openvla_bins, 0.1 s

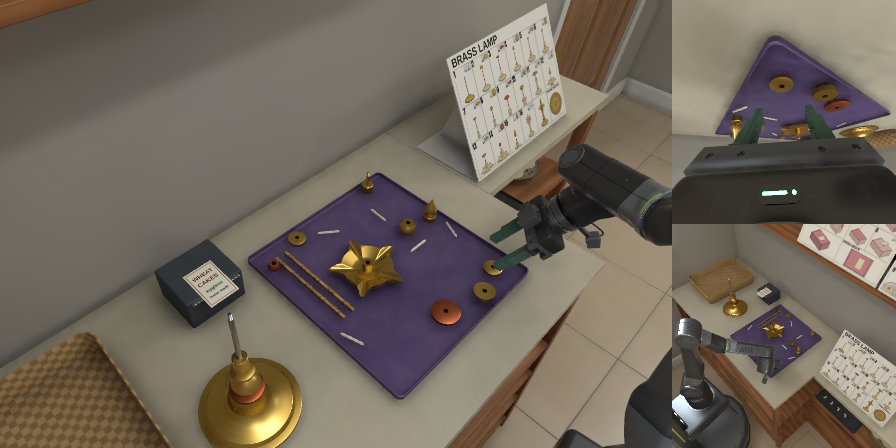R 319 52 1024, -62 49 61, -11 71 -69, 60. Base. Camera 835, 1 -69 -72

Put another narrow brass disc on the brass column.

128 133 133 128 128 128 139 128 128 128
